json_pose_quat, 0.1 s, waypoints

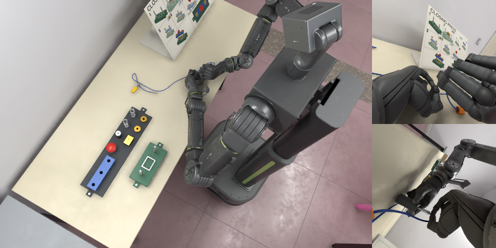R 386 -13 86, 94 30 -14, -29 95 9, 0, tips 15 33 91, 16 43 92, 6 37 53, -9 36 47, -18 35 43. L 385 -24 31, 1 -92 -39, -100 1 -4, 7, tips 15 -25 90, 16 -51 92, 5 -38 52, -9 -36 47, -18 -36 43. Base. Camera 80 643 1292, 15 -32 -94, -79 -60 8
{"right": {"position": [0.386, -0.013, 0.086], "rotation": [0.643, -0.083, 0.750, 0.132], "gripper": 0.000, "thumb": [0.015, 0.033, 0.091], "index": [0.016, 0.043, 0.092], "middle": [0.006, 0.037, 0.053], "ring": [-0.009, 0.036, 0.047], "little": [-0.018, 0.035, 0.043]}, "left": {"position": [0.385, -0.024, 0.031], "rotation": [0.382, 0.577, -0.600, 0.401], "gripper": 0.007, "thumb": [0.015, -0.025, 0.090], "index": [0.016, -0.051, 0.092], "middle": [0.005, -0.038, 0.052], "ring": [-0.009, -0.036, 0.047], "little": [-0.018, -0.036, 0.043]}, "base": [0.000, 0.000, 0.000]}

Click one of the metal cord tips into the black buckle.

{"right": {"rotation": [0.639, -0.081, 0.754, 0.130], "thumb": [0.016, 0.043, 0.085], "index": [0.018, 0.034, 0.086], "ring": [-0.009, 0.035, 0.047]}, "left": {"gripper": 0.000, "thumb": [0.015, -0.031, 0.088], "index": [0.017, -0.043, 0.088], "ring": [-0.008, -0.035, 0.048], "little": [-0.018, -0.035, 0.043]}}
